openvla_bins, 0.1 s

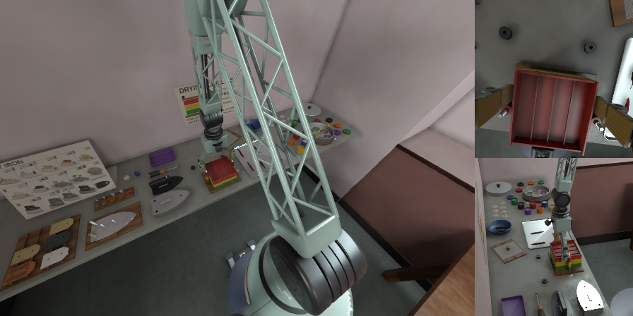R -116 42 953, 0 66 75, 89 -35 31, 157. Base. Head -28 49. Camera 838, 0 -66 -75

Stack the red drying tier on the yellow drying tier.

128 128 128 128 128 128 232 128 128 128 128 128
